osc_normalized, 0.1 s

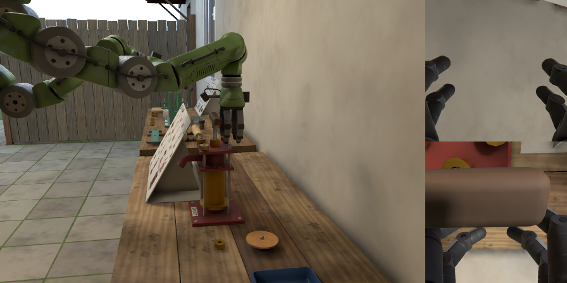R 660 4 230, 0 0 -100, 14 99 0, 27, tips 18 -20 146, 18 22 147, -18 21 147, -18 -20 146. L 563 218 378, 89 19 -41, -21 98 0, 102, tips 18 59 146, 18 -59 146, -18 -59 146, -18 59 146. Base. Camera 322 -951 482, 27 93 -25, 96 -28 0

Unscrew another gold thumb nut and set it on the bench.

[0.003, 0.002, -0.002, 0.000, 0.000, 0.000, 0.59, 0.000, 0.000, 0.000, 0.000, 0.000, 0.000, 0.000, 0.000, 0.000, 0.000, 0.000, 0.000, 0.003, 0.001, -0.002, 0.000, 0.000, 0.000, -0.62, 0.000, 0.000, 0.000, 0.000, 0.000, 0.000, 0.000, 0.000, 0.000, 0.000, 0.000, 0.000, 0.000, 0.000, 0.000]
